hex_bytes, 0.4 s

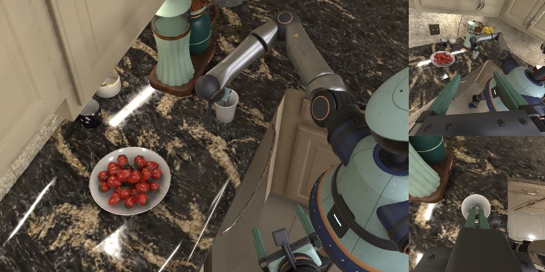R 40 1286 1136, 21 80 56, 93 0 -36, 7. L 125 918 490, -10 49 87, 87 -37 31, 80. Camera 2330, -1 80 61, 100 2 0

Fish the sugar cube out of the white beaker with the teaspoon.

8468007DC7F77EF7FAFFF800800800800800800000
